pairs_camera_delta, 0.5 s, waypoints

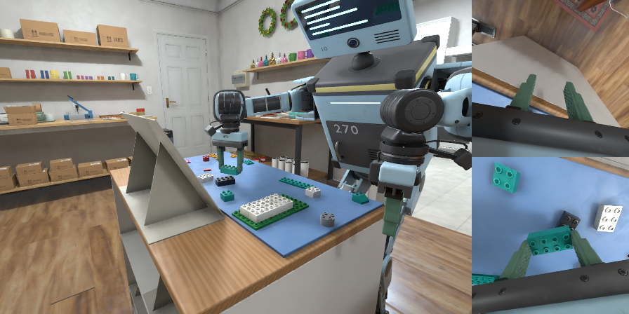R -18 34 804, 2 97 24, -87 -11 49, 62. L 293 123 447, 2 97 24, -63 20 -75, 45. Base. Camera 304, -2 -97 -24

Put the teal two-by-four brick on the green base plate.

R: position x=+143 y=+24 z=-130 rotation rx=+0.3 ry=+20.4 rz=+4.8 grip=-10 | L: position x=+0 y=+0 z=+0
